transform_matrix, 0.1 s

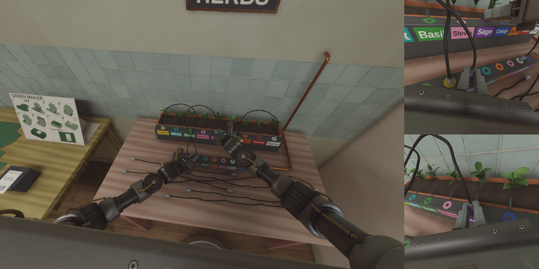R 698 -8 126, 80 37 -47, 42 -91 0, 11. L 560 102 64, 76 -44 -47, -51 -86 0, 11. Base. Camera 126 10 802, 62 8 -78, 12 -99 0
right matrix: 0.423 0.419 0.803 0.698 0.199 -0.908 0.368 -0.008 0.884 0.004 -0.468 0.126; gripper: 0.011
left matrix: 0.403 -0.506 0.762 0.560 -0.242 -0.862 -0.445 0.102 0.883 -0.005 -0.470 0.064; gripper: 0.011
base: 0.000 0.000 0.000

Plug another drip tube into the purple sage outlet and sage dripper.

right matrix: 0.435 0.419 0.797 0.698 0.204 -0.908 0.366 -0.008 0.877 0.004 -0.480 0.119; gripper: 0.000
left matrix: 0.412 -0.506 0.757 0.560 -0.247 -0.862 -0.442 0.102 0.877 -0.004 -0.481 0.057; gripper: 0.000
